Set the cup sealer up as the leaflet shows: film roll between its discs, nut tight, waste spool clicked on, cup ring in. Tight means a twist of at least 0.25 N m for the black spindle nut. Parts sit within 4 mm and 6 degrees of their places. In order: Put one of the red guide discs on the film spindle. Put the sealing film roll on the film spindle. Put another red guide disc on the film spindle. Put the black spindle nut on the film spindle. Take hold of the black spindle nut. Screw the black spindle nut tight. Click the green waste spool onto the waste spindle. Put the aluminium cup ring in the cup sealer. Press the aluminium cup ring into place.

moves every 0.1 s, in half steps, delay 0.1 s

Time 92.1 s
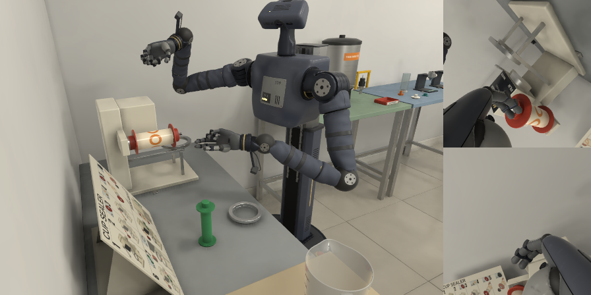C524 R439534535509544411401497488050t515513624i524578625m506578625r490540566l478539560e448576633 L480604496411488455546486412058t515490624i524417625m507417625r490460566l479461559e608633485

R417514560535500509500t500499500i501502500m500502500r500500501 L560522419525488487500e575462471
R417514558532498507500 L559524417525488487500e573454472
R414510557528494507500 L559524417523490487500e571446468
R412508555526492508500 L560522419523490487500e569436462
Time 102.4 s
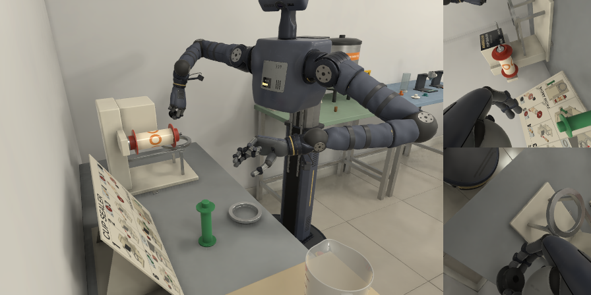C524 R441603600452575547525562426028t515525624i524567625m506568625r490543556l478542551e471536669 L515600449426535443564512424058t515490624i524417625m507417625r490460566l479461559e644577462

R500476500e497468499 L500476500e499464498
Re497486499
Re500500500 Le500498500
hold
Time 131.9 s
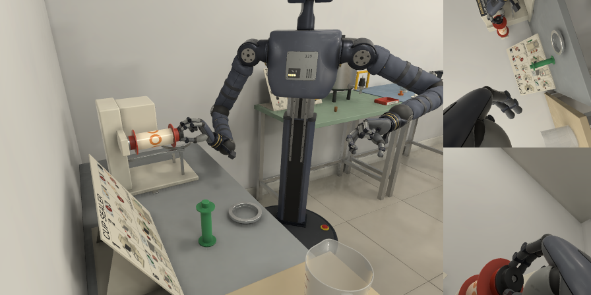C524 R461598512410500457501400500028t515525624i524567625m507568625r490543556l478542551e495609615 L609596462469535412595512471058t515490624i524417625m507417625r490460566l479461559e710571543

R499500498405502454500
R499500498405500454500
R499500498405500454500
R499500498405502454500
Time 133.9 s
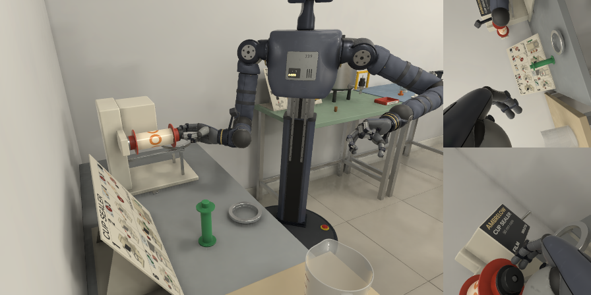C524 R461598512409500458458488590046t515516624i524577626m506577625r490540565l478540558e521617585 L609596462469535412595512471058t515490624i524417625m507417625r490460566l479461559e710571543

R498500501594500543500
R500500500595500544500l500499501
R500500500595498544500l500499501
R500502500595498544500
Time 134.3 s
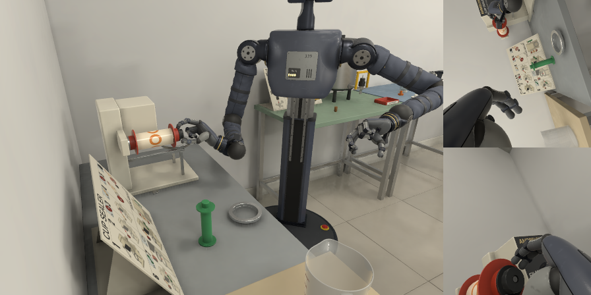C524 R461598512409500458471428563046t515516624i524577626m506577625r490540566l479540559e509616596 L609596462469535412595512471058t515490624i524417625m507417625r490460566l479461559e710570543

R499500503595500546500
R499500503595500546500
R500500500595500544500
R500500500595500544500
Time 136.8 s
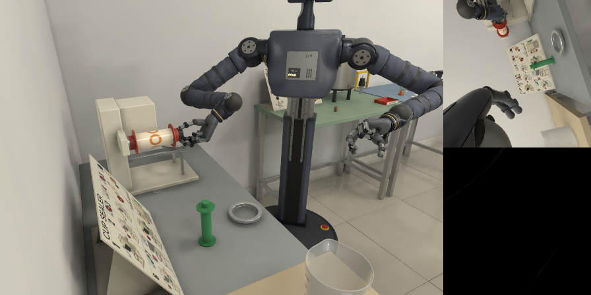C524 R461598512409500458493599515033t515523624i524569626m506573626r490540566l479539560e463581588 L609596462469535412595512471058t515490624i524417625m507417625r490460566l479461559e710570543

R498500501482500492500t501517496i499491498m500491498r500500497l501500497
R498500501462500484500t502519496i499490498m500492498r500500497
R498500501437500472500t503519495i499489498m499493498r500500497l501501497
R498500501418500462500t504520495m499492498r500500497
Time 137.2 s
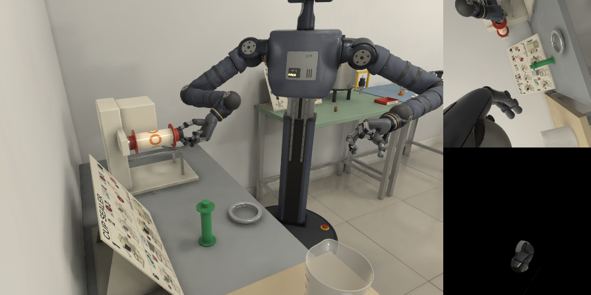C524 R461598512409500458500600500029t514525624i524568625m507569625r490540563l479539557e462580592 L609596462469535412595512471058t515490624i524417625m507417625r490460566l479461559e710570543

R498500501408500459500i498489497r500500497l500500498
R497500499403500456500r500500497l500500498
R497500499403498456500
R497500499401498457500r500501497l500501498
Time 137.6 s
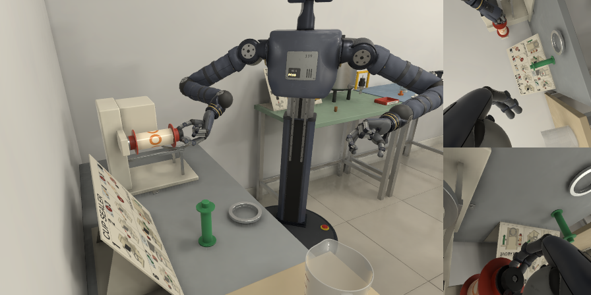C524 R461598512409500459528575440028t514525624i524568625m506568625r490540560l479540554e459574612 L609596462469535412595512471058t515490624i524417625m507417625r490460566l479461559e710570543

R497500499401498457500
R497500499403498456500e558562560
R498500501408500459500r499501499l500501499
R498500501411500460500e585592524
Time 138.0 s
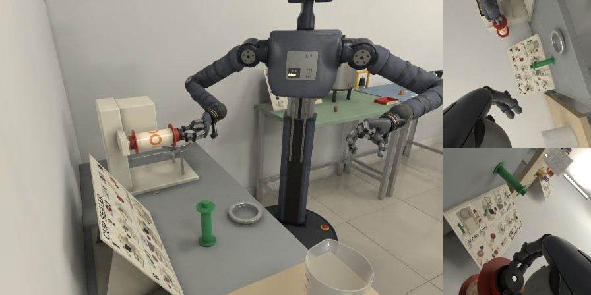C524 R461598512409501458542514410028t515524624i524568625m506567625r490541557l479541552e466578627 L609596462469535412595512471058t515490624i524417625m507417625r490460566l479461559e710570543

R497502499409500461500e576582498
R497502499407502459500r500502499
R497500499406502457500
R497500499403500456500
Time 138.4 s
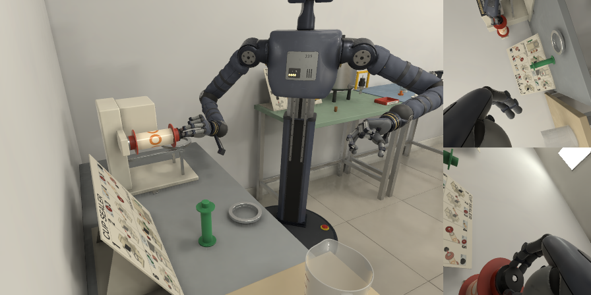C524 R461598512409500458532435431028t515525624i524568625m506568625r490542556l478541551e482596628 L609596462469535412595512471058t515490624i524417625m507417625r490460566l479461559e710571543

R499500498401500455500
R499500498403502454500
R499500498403502454500
R499500498403502454500
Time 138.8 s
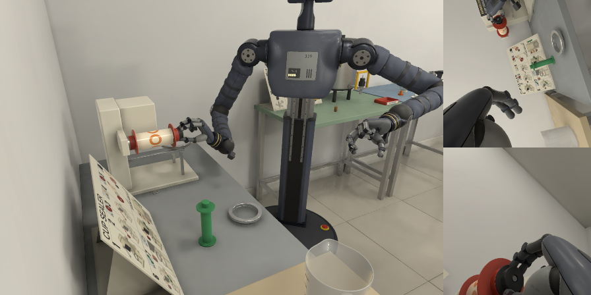C524 R461598512410500457507401486028t515525624i524568625m506568625r490543556l478541551e496610614 L609596462469535412595512471058t515490624i524417625m507417625r490460566l479461559e710571543

R499500498403502454500
R497498499403502454500
R498498501405502454500
R498500501405500454500
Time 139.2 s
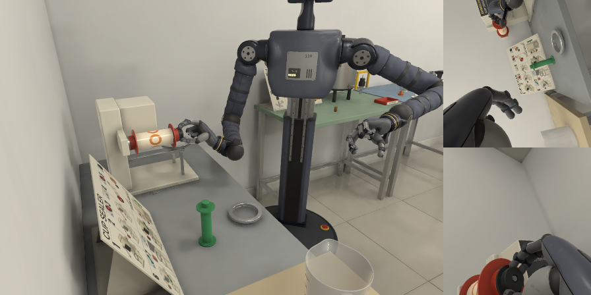C524 R461598512410499457475420555028t514525624i524568625m506568625r490543556l478541551e510616597 L609596462469535412595512471058t515490624i524417625m507417625r490460566l479461559e710571543

R498500501407500455500
R500498500415502459500t503513497i499493498m500496498
R499498498436502470500t501504499i500498499m500499499
R498500501459500481500t500499500i500501500m500501500
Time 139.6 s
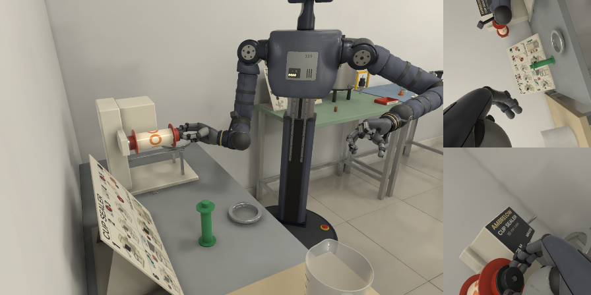C524 R461598512409500458458494591028t514524624i524568625m506568625r490543556l478541551e521617585 L609596462469535412595512471058t515490624i524417625m507417625r490460566l479461559e710571543

R498500501480500490500t500498500i500502500m500501500
Rt501497500i500503500m500503500
Rt501497500i500504500m500504500
R500500500t501494500i500507500m500507500r500498504l500499502
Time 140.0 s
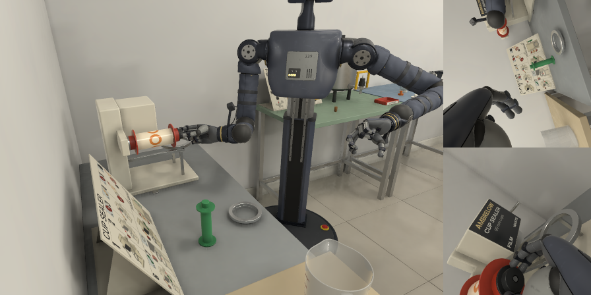C524 R461598512409500458459516590034t514521624i524570625m506570625r490543556l478541551e524617583 L609596462469535412595512471058t515490624i524417625m507417625r490460566l479461559e710571543

Rm500507501r500499503l501498505
Rt501497500r500498506l500499504
R500500500503500501500m500501500r500499504
R500500500513500506500r500500504l500500502
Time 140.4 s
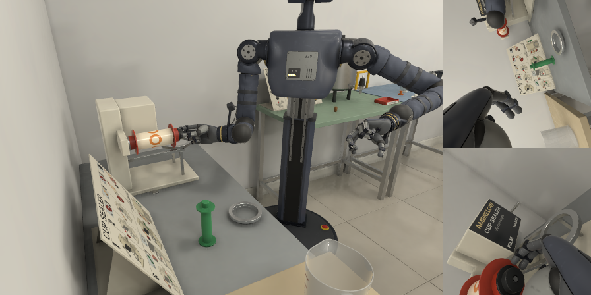C524 R461598512409500458459516590046t515516624i524577625m506578625r490542560l478540555e524617583 L609596462469535412595512471058t515490624i524417625m507417625r490460566l479461559e710571543

R500500500528500513500r500500502
R500500500551500524500r500500502e466500523
R498500501572500534500r500500502l500500502
R498500501585500540500r500500502
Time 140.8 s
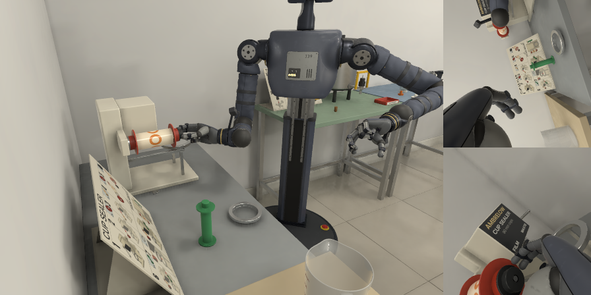C524 R461598512409500458458491591047t515516624i524577625m506577625r490541564l478540557e520617585 L609596462469535412595512471058t515490624i524417625m507417625r490460566l479461559e710571543

R500500500590500542500r500499501l501500501
R500500500592500541500r500499501l501500501
R501500502592500541500
R501500502592498543500l500499501
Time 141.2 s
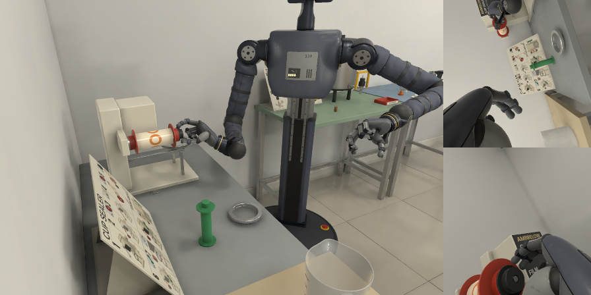C524 R461598512409500458472426561047t515516624i524577625m506577625r490540566l479540559e509616596 L609596462469535412595512471058t515490624i524417625m507417625r490460566l479461559e710571543

R498500501592498543500
R498502501592500543500
R500500500590500544500
R500500500590500542500
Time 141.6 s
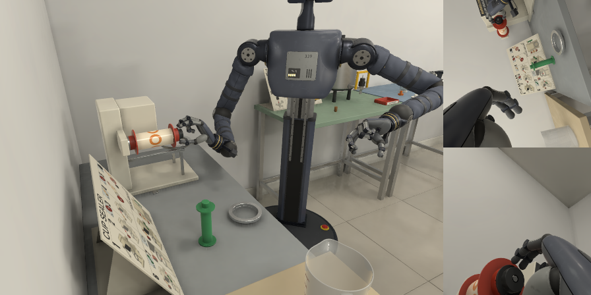C524 R460598512409500458501400497047t515516624i524577625m506577625r490540566l478539560e496610613 L609596462469535412595512471058t515490624i524417625m507417625r490460566l479461559e710571543

R500500500592500541500
R501500502592500543500
R499498503592498543500e442432546
R500498500589498540500e438430529
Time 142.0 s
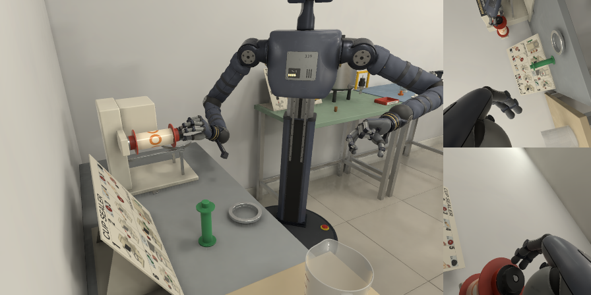C524 R461598512409500458527424441047t515516624i524577625m506577625r490540566l478539560e484598627 L609596462469535412595512471058t515490624i524417625m507417625r490460566l479461559e710571543

R500498500585500540500
R500498500583500540500e426420482
R499498498582500538500
R500502500566500529500
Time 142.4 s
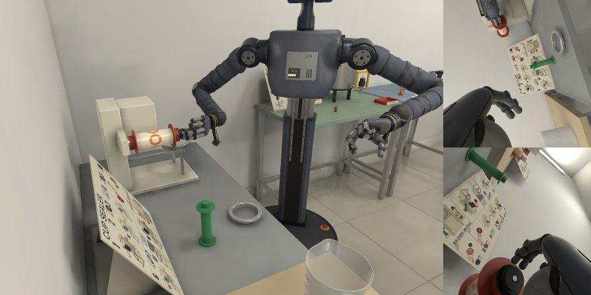C524 R461598512409500458542487410047t515516624i524577625m506577625r490540566l478539560e469582629 L609596462469535412595512471058t515490624i524417625m507417625r490460566l479461559e710571543

R501502502545500518500
R501502502522500509500
hold
R498500501502500499500
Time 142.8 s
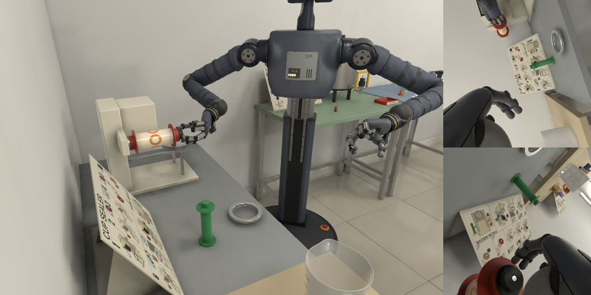C524 R461598512410500457540534415047t515516624i524577625m506577625r490540566l478539560e461573623 L609596462469535412595512471058t515490624i524417625m507417625r490460566l479461559e710571543

Rt500503500i500498500m501498500
Rt500505500i500495500m501496500
Rt500505500m500496500
Rt500504500i500495500m500496500
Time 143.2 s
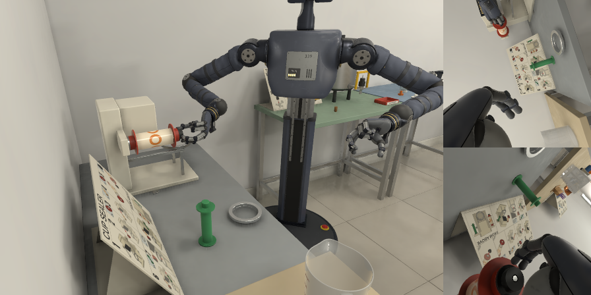C524 R461598512410500457540535415044t515517624i524576625m506576625r490540566l478539560e461573623 L609596462469535412595512471058t515490624i524417625m507417625r490460566l479461559e710571543

Rt500504500i500495500m500496500
Rt500504500i500495500m500496500
Rt500504500i500495500m500496500
Rt500499500i499500500m500496500
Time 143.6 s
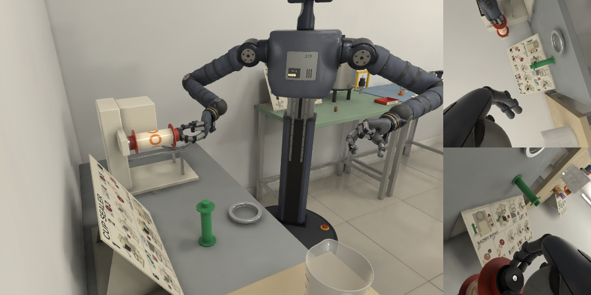C524 R461598512410500457540535415032t515523624i524569626m506570625r490540566l478539560e461573623 L609596462469535412595512471058t515490624i524417625m507417625r490460566l479461559e710571543

Rt500504499i499497499m500499499
Rt501522494i499489497m499492497r500500498l501501498
Rt503537486i498482494m499485493r500500497
R500500500t505542482i498479493m499481492r500500497l501500497
Rt504540482r500500497l500500497
Rt504540482i497478493m500480492r500500497
